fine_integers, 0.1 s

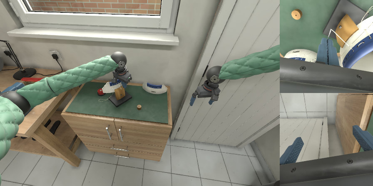R 589 -420 166, 0 0 -100, 0 100 0, 110. L 760 40 189, 12 -7 -99, 63 77 3, 0. Base. Camera 145 -10 724, 71 -6 -70, -9 -100 0
58859,-41977,16560,-13,-31400,-67,11000,76032,3997,18869,10160,28278,-319,48,0,0,0

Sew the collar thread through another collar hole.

58869,-41969,16557,-13,-31398,-53,11000,76464,4047,18867,4514,29399,-70,0,1,1,0
